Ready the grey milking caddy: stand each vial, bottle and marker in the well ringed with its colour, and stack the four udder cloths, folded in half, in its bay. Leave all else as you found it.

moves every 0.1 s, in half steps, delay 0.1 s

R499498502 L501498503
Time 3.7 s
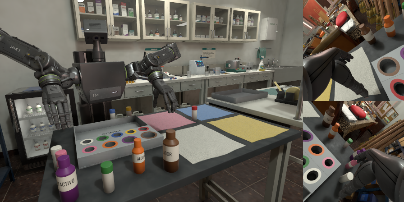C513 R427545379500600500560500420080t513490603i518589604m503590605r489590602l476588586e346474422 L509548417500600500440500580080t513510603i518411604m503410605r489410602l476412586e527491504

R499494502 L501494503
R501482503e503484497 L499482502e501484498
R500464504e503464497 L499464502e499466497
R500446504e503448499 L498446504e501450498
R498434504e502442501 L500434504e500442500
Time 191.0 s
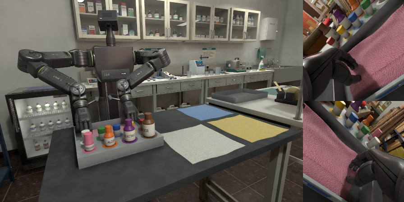C513 R426577427501600499544499410020t513523604i520556605m505556605r492534556l482533550e350496463 L469577449501600499455501589021t512478604i520444605m506445605r492466555l482467550e513498509

R504500495 L505502493
R505500493 L505502493
R505500493t499500500 L505500493t500499500
R505502493 L505500493
R505502493t500502500 Lt500498500
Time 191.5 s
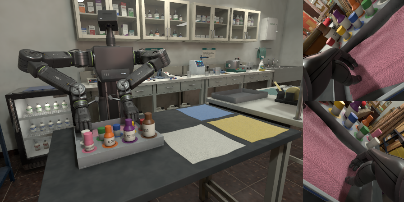C513 R426577426501600499544499410023t513520605i520555605m506555605r492534556l482533550e351496463 L470577447501600499455501589022t512479605i520444605m505445605r492466555l482467550e513498509

R504502495t500503500
R503500497t500503499 Lt500498500
Rt500504499
Lt500498500
hold
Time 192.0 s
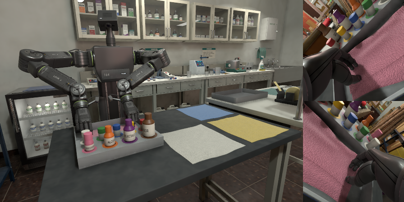C513 R427577425501600499544499410020t513522604i520555605m506555605r492534556l482533550e352496462 L470577446501600499455501589020t512478605i520444605m505445605r492466555l482467550e513499509

hold
R502492501 L501492503
R502482501e501486498 L501482503e502486501
R501466503 L501468503e505474502
R500454504t500497500i500503500m500503500 L501454503t500502500i500498500m501498500e504466500
R500440504t500491500i500509500m500509500 L501440503t500508500i500492500m501492500
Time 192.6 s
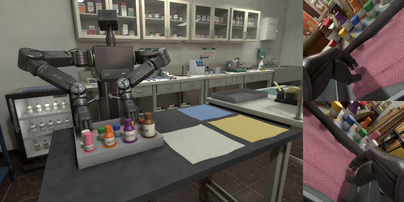C513 R427574425501600499544499410019t513524604i520555605m506556605r492534556l482533550e352494462 L470574446501600499455501589019t512476605i520444605m505445605r492466555l482467550e513497509

R500428504t500486500i500514500m500514500 L501426503t500514500i500487500m500487500
R499412502t500488500i500511500 L501414503i500489500m500488500
R501402503 L504404502t500508500
R506396501e489452510 L506396501500502500500e513440515
R513396499 L514396498i500499500e514440517
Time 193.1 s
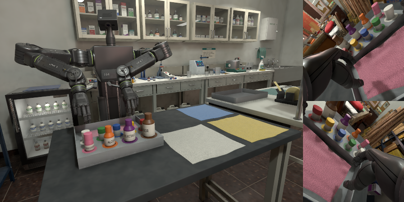C513 R427557425501600499544499410047t512510604i520569605m506570605r492534556l482533550e348487465 L470558446501600499455501589046t512490605i520431605m505431605r492466555l482467550e516487511

R532406492 L535406491e523448523
R555420485 L554420482e526462525
R576444477 L577444475e535476529
R592466471 L590466470e534490526
R597484469 L599484469
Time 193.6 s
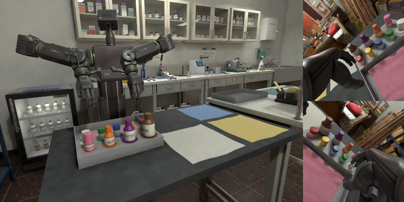C513 R436541422500600499544499410048t512509604i520570605m506570605r492534556l482533550e353478464 L480541443501600499456501590048t512491605i520431605m505430605r492466555l482467550e521477516

R600494468 L600494468499500502500
R600498468 L601498468
R600500468498502499500 L601500468
R600502468 L601500468
R601502468e611512492 L602502466498502499500e514516508
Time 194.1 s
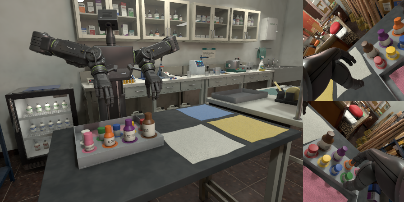C513 R457540414500600500544500410048t512509604i520570605m506570605r492534556l482533550e373477458 L501540435500600499456500590048t512491605i520431605m505430605r492466555l482467550e528479521

R601502468 L600502466
R600500468 L600500468
R590500470 L589500472
R578502473 L576500477
R560502478 L561500481
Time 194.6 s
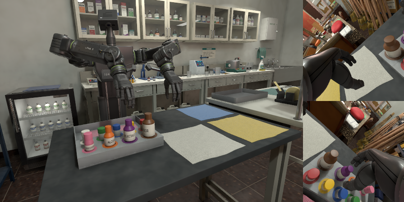C513 R477540407500600500544500410048t512509604i520570605m506570605r492534556l482533550e396480457 L521540428499600499457500590048t512491605i520431605m505430605r492466555l482467550e531483522

R547500483 L549498484
R533500489 L535498489
R523500493 L523498493
L512500497
R504500500
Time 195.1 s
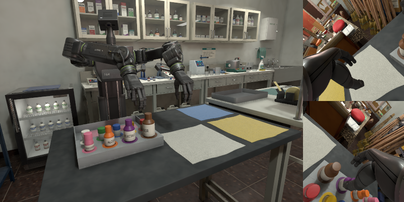C513 R486540404500600499544499410048t512509604i520570605m506570605r492534556l482533550e408485460 L530540425500600499457501590048t512491605i520431605m505430605r492466555l482467550e530486521

hold
hold
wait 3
R495498502 L497498503
L495498502
hold
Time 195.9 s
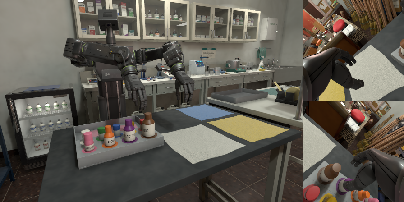C513 R487540403500600499544499410048t512509604i520570605m506570605r492534556l482533550e409485460 L531541424500600499457501590048t512491605i520431605m505430605r492466555l482467550e530486521

L497498503
hold
hold
B502504500
B507514500
R501500503 B513528499
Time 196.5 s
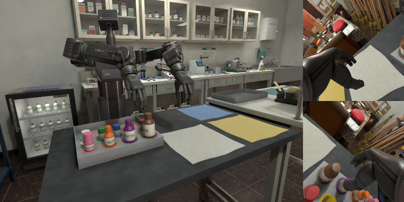C513 R487540403501600499544499410048t512509604i520570605m506570605r492534556l482533550e410485460 L531540424500600499457501590048t512491605i520431605m505430605r492466555l482467550e531486521

B519540499
B523547499
B523548499
B521544499
B516534499
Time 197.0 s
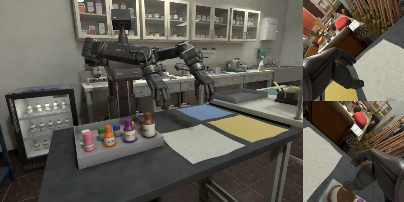C513 R511541403500600499543499410048t512509604i520570605m506570605r492534556l482533550e432485460 L555541424499600499457501590048t512491605i520431605m505430605r492466555l482467550e553486521

L488492503501500498500 B509519499
hold
hold
hold
hold
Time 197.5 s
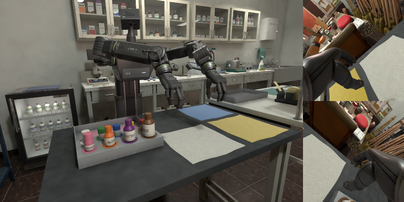C513 R519540403500600499543499410048t512509604i520570605m506570605r492534556l482533550e441485460 L563540424500600499457501591048t512491605i520431605m505430605r492466555l482467550e563486520

hold
hold
L498498504
hold
hold
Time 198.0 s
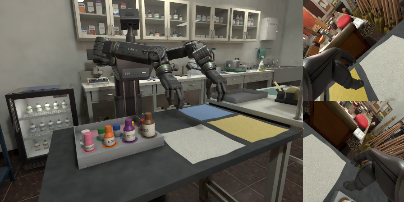C513 R520541403500600499543499410048t512509604i520570605m506570605r492534556l482533550e442485460 L564541424500600499457501590048t512491605i520431605m505430605r492466555l482467550e564486520

hold
hold
R498504504 L498504504
R498510504 L498510504
R498518504 L500518504
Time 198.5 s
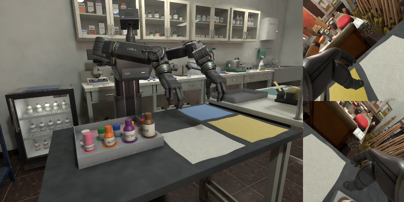C513 R520541403500600499543499410048t512509604i520570605m506570605r492534556l482533550e442485460 L563541424500600499457501590048t512491605i520431605m505430605r492466555l482467550e564486520

R500526504 L500526504
R500536504 L502534505
R499544506 L502542505
R501552507 L502552505
R501558507 L502560505
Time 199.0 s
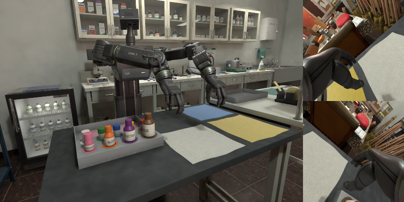C513 R520547403500600499543499410048t512509604i520570605m506570605r492534556l482533550e443488460 L564547424500600499457501590048t512491605i520431605m505430605r492466555l482467550e564489520

R503562508 L502564505
R501564507500502500500 L502564505
R501564507 L501564507e489534491
R501566507 L502564505e485534489
R499564506 L500564504
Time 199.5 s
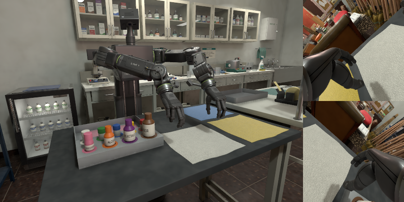C513 R521560404500600499542499409048t512509604i520570605m506570605r492534556l482533550e445496461 L565560425500600499457501590048t512491605i520431605m505430605r492466555l482467550e563496520

R499562506 L498564504
R498558504e522540514 L498558504
R498550504e522534514 L498550504
R498540504e520528513 L498538504
R498532504 L498532504
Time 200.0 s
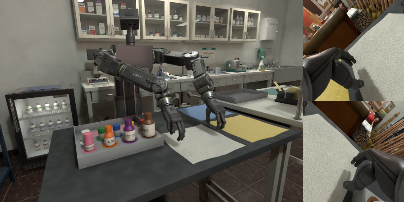C513 R521573405500600499542499409048t512509604i520570605m506570605r492534556l482533550e449504463 L565573425500600499457501590048t512491605i520431605m505430605r492466555l482467550e560503518

R497522503 L498522504
R497514503 L498516504
R497508503
hold
hold
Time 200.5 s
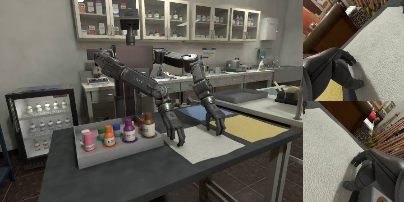C513 R521578405500600499542499409048t512509604i520570605m506570605r492534556l482533550e451507464 L565578425500600499457501590048t512491605i520431605m505430605r492466555l482467550e559507517

hold
hold
R498498504
R498500504 L497500503
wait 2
R496500505 L498500504
hold
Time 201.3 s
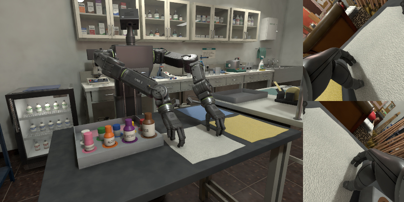C513 R521579405500600499542499409048t512509604i520570605m506570605r492534556l482533550e451507465 L565579425500600499457501590048t512491605i520431605m505430605r492466555l482467550e559507517

L498502504
hold
hold
Rm499499501 Lt500500499
Rt500499501
Rm499498500
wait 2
R497500501502500501500t500501500i500497500m500497500 Lt500496501i500503500m499503501
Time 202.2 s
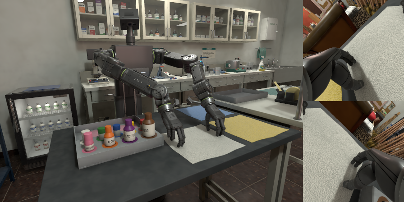C513 R521579405500600499542499409047t513510605i520570605m505569605r492534556l482533550e451507464 L565579425500600499457501590048t513491604i520431605m506430605r492466555l482467550e558507517

Rt500503500i500495500m501495500 L498502504498502499500t500494501i500505500m500505501
Ri500495500m501495500 Lm500505500
R498500504i500495500m500495500 L498502504t500495500i500505500m500506500
Rt499503499i500495500m500495500 Li500505500m500506500
Rt500504499i500495500m500495500 Li500505500m500505500
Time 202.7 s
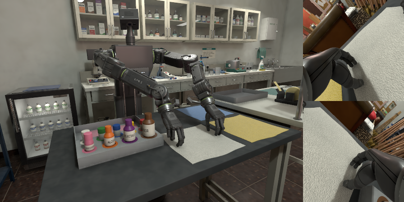C513 R521579405500600500542500409040t513511605i520564606m505564605r492534556l482533550e451508465 L565579425500600498458502591041t513489605i520437605m505435606r492466555l482467550e559507518

Rt500504500i500494500m500495500 Lt500500499i500505500m500506500
Rt500505500i500494500m500494500 Li500506500
Rt500505500i500494500 Li500506500m500506500
Rt500505500i500494500m500499500 Li500506500m500501499
Rt500505500i500494500m500499499 Li500506500
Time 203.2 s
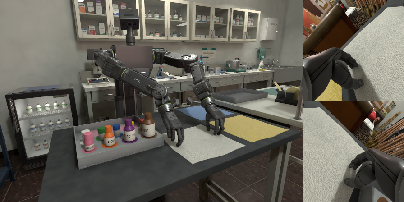C513 R521578404500600499542500409028t513517605i520555606m505561606r492534556l482533550e451508465 L565579425501600498458502591035t513489604i520445606m506438606r492466555l482467550e559507518

Rt500505500i500494500 Lt500500501i500506500
Rt500505500i500494500 Li500507500
Rt500505500i500492499 Lt500497500i500506499
Rt500505500i500497499 Lt501481497i498511496m499508498r500500499l500500499
Rt500505500i499498499 Lt502467491i496517492m499515495r500500498l500500498
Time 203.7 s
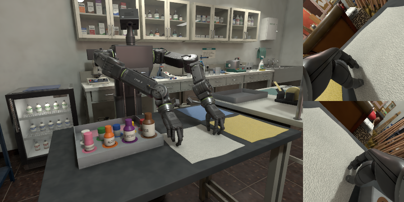C513 R521578404500600499542500409018t513524605i521549606m505560605r492534556l482533550e451508465 L565579425501600498458502591031t513488605i521450606m506439605r492466555l482467550e559507518

Rt500505500 Lt504460485i496519491m499518493l501500498
Rt500505500 Li497514494m500514495r500500498l501500498
Rt500506499 Lt504480490i498514494m500509497r500500498l501500498
Rt500507499 Lt501512506i502496502m501492506r500500503l500500502
Rt500507499 Lt501508506i501499502m500496506
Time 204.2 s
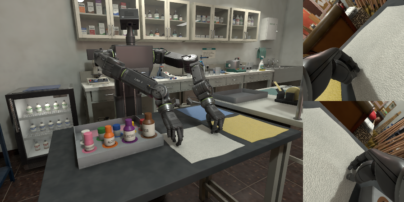C513 R521578405500600500542500409013t513529605i520549606m505560605r492534556l482533550e451508465 L565579425500600498458502591000t512462599i519461603m505457600r492466552l483467547e559507518

Lt501505504i501500501r500500503
Rt500503499i500498499m500499500 Lt501498502i500502500m500503501
Rt502517493i499490497m500492498r500500498l500500499 Lt500496501i500503499m500504500
Rt504530485i497484494m499485495l501500498 Lm500505500
Rt505533479i496483491m499483493r500500497 Lt501493500m500505500
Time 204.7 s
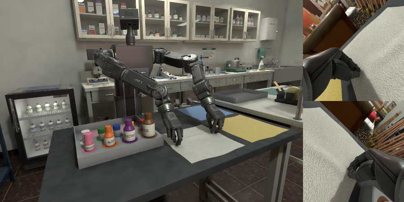C513 R521579405500600500542500409000t513539602i520544605m505556604r492534555l482533550e451508465 L565579425500600498458502591000t512468605i520461605m505455605r492466555l482467550e559507518

Rt505522485i497487493m499490495r500500499 L499502502t501503499i500491501m500495500
R499494502t503501498i500501499m500498500 L499498502t501510498i500486501m500488500
R499490502t502484504i502511502m501501502r500500502l500500501 L499496502t501502498i500494501m500497500
R497488501t503473506i502516503m501509503 L499492502t501506498i499493500m500496500
Rt502469506i502520503m501514502 Lt501509499i499491500m500492500
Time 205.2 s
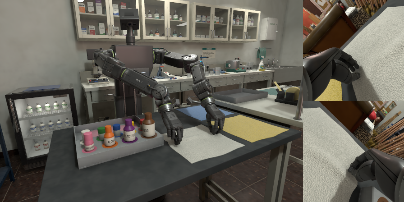C513 R521578405500600500542500409000t511542599i519544603m505552603r492534554l482533549e451508465 L565579425500600499458501591008t513471604i521451606m505450605r492466555l482467550e559507518

R496492505t501472503i501522501m500518501l500500501 Lt500514500i499486499m500486499
Rt500477500i501522500m500518500 Lt500516501i500483500m500483500
Rt500480500i500521500m500518500 Lt499517501i500482500m500483500
R498500504t500485500i500515500m500513500 L497500503t500518500i500482500m500482500
R498504504 L497504503t500516500i500485500m500484500
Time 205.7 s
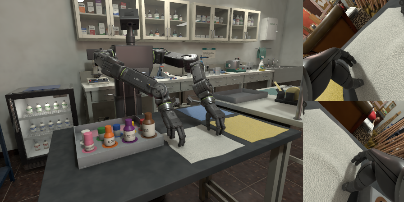C513 R521577405500600500542500409065t513501605i520579606m505579605r492534555l482533550e450507464 L565578425500600498458502591050t513492604i520429606m505429605r492466555l482467550e559506518

R498506504m500503500 Li500490500
L498502504
hold
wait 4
R496498505
hold
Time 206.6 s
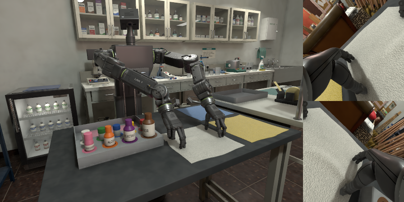C513 R521578405500600500542500409076t512495605i520583605m505583605r492534555l482533550e451508465 L565579425500600498458502591076t513505604i520416606m505416605r492466555l482467550e559507518

hold
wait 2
R498500504 L498502504
R498504504 L498506504
R498506505 L498508504
R496508505 L498510504
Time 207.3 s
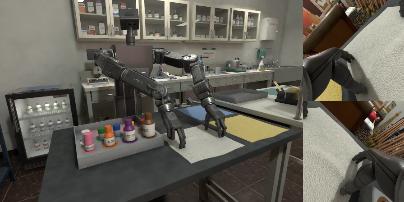C513 R521579405500600500542500409076t512495605i520583605m505583605r492534555l482533550e451508465 L565579425500600498458502591076t513505604i520416606m505416605r492466555l482467550e559507518

R497510503
R498508504 L497508503
hold
hold
Rt500499500
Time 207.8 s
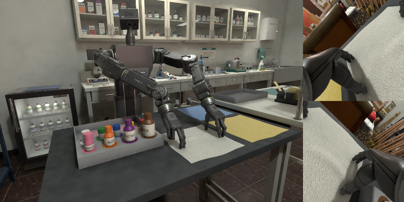C513 R521579405500600499542499409076t512495605i520583605m505584605r492534555l482533550e451508465 L565579425500600498458502591076t513504604i520416606m505416605r492466555l482467550e558508517

Rm500499501 L499508502t500501500m500501500
hold
R497508503
Rt501499499 Lt500501500i500501499m500501501
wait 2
Lt500502500i500499500m501502501
hold
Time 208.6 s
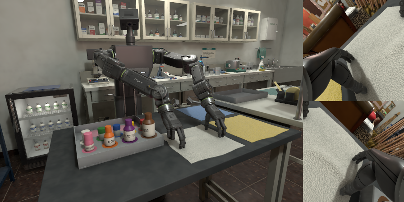C513 R521579405500600499542499409076t513495604i520583605m505584605r492534555l482533550e451508465 L565579425500600498458502591075t513504605i520417605m505416605r492466555l482467550e558508517

hold
Rt500505501i500499500m500498500 Lt500501500i500503501m500500499
Rt500511502i500496501m500496501r500500499l500500499 Lt500489502i500508502m500505500r500500499l500500499
Rt500516502i499493501m500493501r500500497l500500498 L497508503t500475501i500514501m500512499r500500497l500500498
Rt500516501l501500498 Lt501464499i499518500m500517499
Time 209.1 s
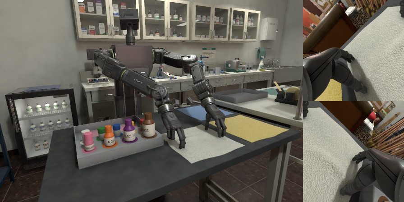C513 R521579405500600499542499409075t512496604i520583605m505584605r492534555l482533550e451508465 L565579425500600499458501591072t513503605i520419606m505417605r492466555l482467550e558508517

Rt501524500i499490501m500487500l501500498 Lt502461496i499517499m499517498l501500498
Rt502535495i499485500m500481498r500500498l501500498 Lt503465493i499512498m499512498r500500498l501500498
Rt503537492i499483499m500480497r500500498l500500498 L503510497t501509497i501487499m500490501r500500502l500500502
Rt503530492i500485498m500487498r500500498l500500498 Lt500522498r500500502
R500502500t502515494i500482496m500488498r500500498l500500498 L500502500500500500500t500529499i501485500
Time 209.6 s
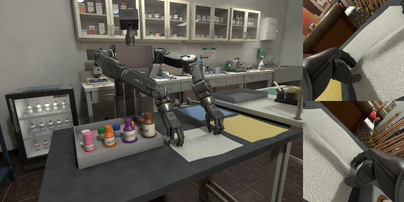C513 R521579405500600500542499409028t513527603i519570606m505565604r492534551l483533546e451508465 L565579426500600499458501591028t513477604i519438605m505435604r492466552l483467547e558508517

Rt500507497i499481496m500488498r500500498 Lt500528498i501492499r500500502
Ri499482496m500490498r500500498l500501498 Lt500525497i500498500m500496500
Rt500505499i499488498m499492499r500501498 Lt500517496m500496500
Rt500506498i500491498m499493498 Lt500498501i500501501
Rt500504499i500493499m500494499l500501499 Lt500489503i500501500m501498501
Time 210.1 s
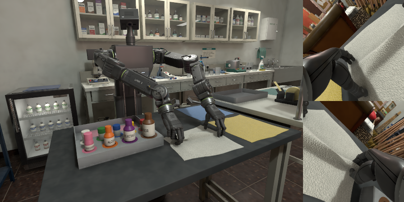C513 R521579405500600500542500409000t515541598i519553603m505552602r492534548l482534544e451508465 L565579425500600499458501591075t513511602i520422605m505423605r492466556l482467550e559507518

Rt500500501i500495499m500496500r499501499 Lt500488503
Ri499494499 Lt500497501i500496500m501493501
Rt501512495i498488496m500490496r500501500 L497498503t500503500i500493500m501489500
Rt502521488i498484494m500486493 L497494501t500504500m501488500
R497500503t503522487i498484493m499486493 L497486501t500504500i500498500m500490499
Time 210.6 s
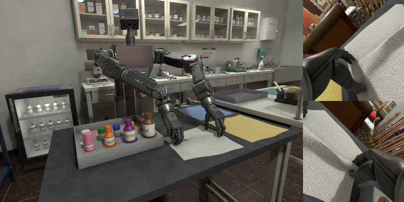C513 R521579405500600500542500409000t515540600i519551604m505550604r491536547l482535543e451508465 L565579425500600499458501591071t513503604i520418605m506420606r492466556l482467550e559507518

Ri498483493 L499480502t500501500
Rt502522487m498486493 L499472502t500499500m499503500
Rm501486493 L501468498503500499500t500497500i500502500m500503500
Ri497482493 L503472493t500492500i500508500m500508500
Rt502523486m497485492 L503482488t500487500i500511500m500512500
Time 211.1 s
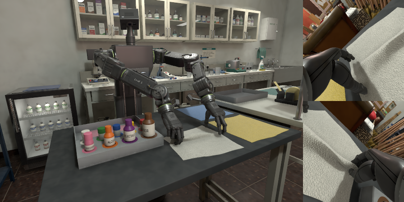C513 R521579405500600500542500409000t516541600i521551605m507549604r492536547l482535543e451508465 L565575425500600499458501591077t513505604i520417605m505413605r492466556l482467550e560505518

L504492491t500488500i500511500m500513500
Ri494482492 L503496493t500495500i500504500m500511500
Rt500524485 L502498496t500497500i500503500m500505500
Lt500496500i500501500m500500501
Ri498480492m496485492 Lt500490500i500503500m500501500r500500499l500500499
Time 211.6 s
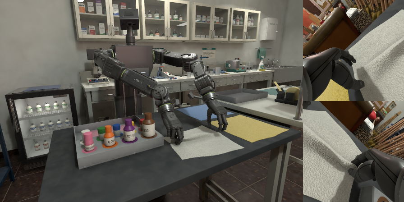C513 R521579405500600500542500409000t516540600i519551605m508548604r492536547l482535543e451508465 L566573423500600500458500591051t513492604i520429606m505429605r492466556l482467550e557505516

Lt500498500i500501500r499500500l501500500
Lt500503500m500502500l500500501
Ll500500501
Lt500503500
L499500502r501500500
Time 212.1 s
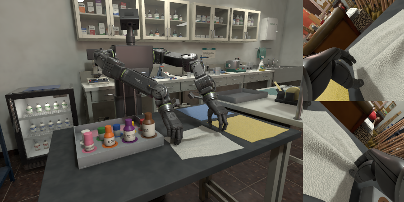C513 R521579405500600500542500409000t514540600i514551605m504547604r492536547l482535543e451508465 L566573423500600500458500591047t513490605i520431606m505430605r491466556l482467550e557505516

L497504501
L497506503
L497510503
L497512503
L497514501498500499500
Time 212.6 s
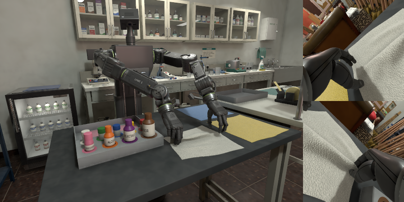C513 R521579405500600500542500409000t514540600i514551605m504547604r492536547l482535543e451508465 L566574422500600500458500591048t513491605i520431606m505430605r492466556l482467550e557506516

L497516501
L498516504
L498512504
L498508504
L497506501500498500500
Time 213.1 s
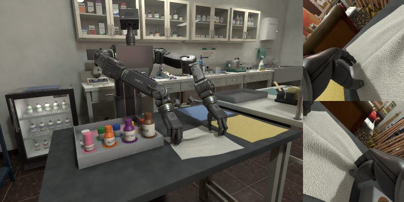C513 R521579405500600500542500409000t514540600i514551605m504547604r492536547l482535543e451508465 L566577422500600499458501591048t513491605i520431606m505430605r492466556l482467550e555508516

hold
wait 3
L498500504
hold
hold
hold
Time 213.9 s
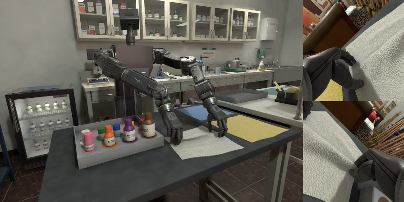C513 R521579405500600500542500409000t514540600i514551605m504547604r492536547l482535543e451508465 L566579422500600499457501590048t513491605i520431606m505430605r492466556l482467550e554509515

hold
hold
L497500503
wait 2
Lt500498500i500502500m500502500
Lt500495500i500505500m500505500
hold
Lt500495500i500505500m500505500
Lt500496500i500506500m500505500
Lt500496500i500506500m500505500
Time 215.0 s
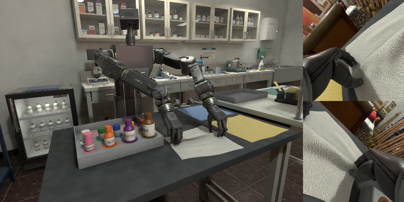C513 R521579405500600500542500409000t514540600i514551605m504547604r492536547l482535543e451508465 L566579422500600499457501590039t513486605i520436606m505434605r492466556l482467550e554510515

Lt500496500i500506500m500506500
Lt500496500i500506500m500506500
Lt500495500i500506500m500506500
Lt500495500i500506500m500506500
Lt500495500i500506500m500507500
